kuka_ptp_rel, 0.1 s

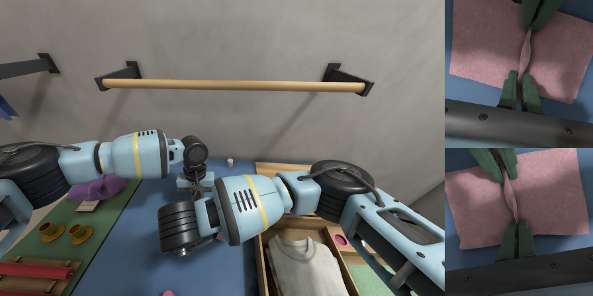R joints 109 1 -96 106 -123 93 106, 413 79 16, 36 1 -93, 1 -100 -1, 3. L joints 118 21 -101 87 101 -84 -115, 494 82 16, -23 0 -97, -2 100 0, 9. Torso joints 367. Base. Head 0 38. Camera 214 0 481, 79 0 -61, 0 -100 0

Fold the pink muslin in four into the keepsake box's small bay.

R: PTP_REL {A1 0.28, A2 -0.02, A3 0.35, A4 0.30, A5 0.35, A6 0.38, A7 0.12}
R: GRIP(3.0)
L: PTP_REL {A1 0.30, A2 0.08, A3 0.24, A4 0.28, A5 0.19, A6 -0.32, A7 0.22}
L: GRIP(5.8)
